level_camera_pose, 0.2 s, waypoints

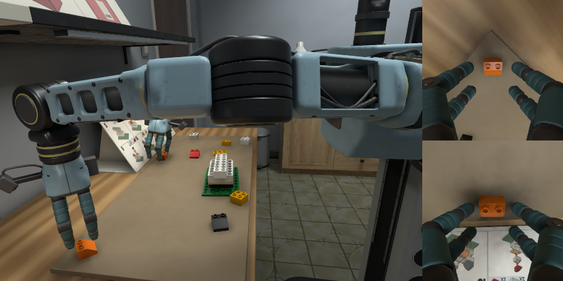R -196 321 840, -17 98 3, -20 0 -98, 46, tips 18 -31 131, 19 31 131, -19 31 131, -19 -31 131. L -248 286 392, 0 100 1, -53 -1 85, 47, tips 19 32 131, 19 -32 131, -19 -32 131, -19 31 131. Base. Camera 1157, -1 32 95, 100 4 0
R451580460483598503480500402046t500500500i500500500m500500500r500500500 L438571348500600501447499585047t500500500i500500500m500500500r500500500 B500500500

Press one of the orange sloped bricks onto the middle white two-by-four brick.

R451580460483598503480500402023t500512500i500488500m500488500r500512500
